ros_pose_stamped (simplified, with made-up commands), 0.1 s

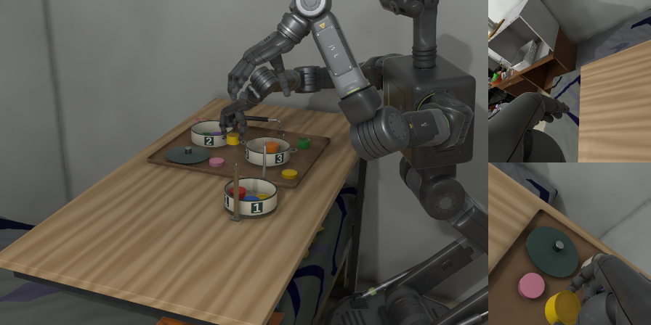R 546 -257 96, 0 0 -100, 83 -56 0, 23, tips 15 19 124, 16 70 125, 7 43 67, -10 40 59, -21 40 53. L 525 318 424, 0 0 -100, -100 0 0, 96, tips 15 12 123, 21 -106 124, 4 -106 125, -13 -107 122, -28 -104 102. Base. Camera 673 1602 832, -8 -91 -41, -100 9 1
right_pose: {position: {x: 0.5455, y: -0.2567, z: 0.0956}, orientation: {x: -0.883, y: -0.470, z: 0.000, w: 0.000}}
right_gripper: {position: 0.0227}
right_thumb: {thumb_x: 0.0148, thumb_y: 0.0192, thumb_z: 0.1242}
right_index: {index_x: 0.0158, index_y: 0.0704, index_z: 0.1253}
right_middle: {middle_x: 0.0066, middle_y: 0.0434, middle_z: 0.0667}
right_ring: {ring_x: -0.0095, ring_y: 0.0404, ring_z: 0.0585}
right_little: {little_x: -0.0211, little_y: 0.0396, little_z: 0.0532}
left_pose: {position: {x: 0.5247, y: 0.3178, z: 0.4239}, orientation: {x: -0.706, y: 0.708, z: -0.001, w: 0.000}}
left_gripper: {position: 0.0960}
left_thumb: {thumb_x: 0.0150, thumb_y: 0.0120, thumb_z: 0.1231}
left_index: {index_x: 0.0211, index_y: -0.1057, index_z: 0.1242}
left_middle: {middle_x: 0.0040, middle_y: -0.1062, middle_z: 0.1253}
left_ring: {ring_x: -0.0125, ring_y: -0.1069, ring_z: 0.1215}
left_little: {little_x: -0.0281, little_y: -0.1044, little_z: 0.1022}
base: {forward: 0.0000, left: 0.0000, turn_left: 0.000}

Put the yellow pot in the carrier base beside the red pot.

right_pose: {position: {x: 0.5373, y: -0.2164, z: 0.1367}, orientation: {x: -0.901, y: -0.434, z: 0.000, w: 0.001}}
right_gripper: {position: 0.0079}
right_thumb: {thumb_x: 0.0159, thumb_y: 0.0332, thumb_z: 0.1221}
right_index: {index_x: 0.0173, index_y: 0.0563, index_z: 0.1221}
right_middle: {middle_x: 0.0066, middle_y: 0.0433, middle_z: 0.0647}
right_ring: {ring_x: -0.0096, ring_y: 0.0410, ring_z: 0.0573}
right_little: {little_x: -0.0210, little_y: 0.0403, little_z: 0.0520}
left_pose: {position: {x: 0.5247, y: 0.3180, z: 0.4238}, orientation: {x: -0.706, y: 0.708, z: -0.001, w: 0.000}}
base: {forward: -0.0001, left: 0.0000, turn_left: 0.000}
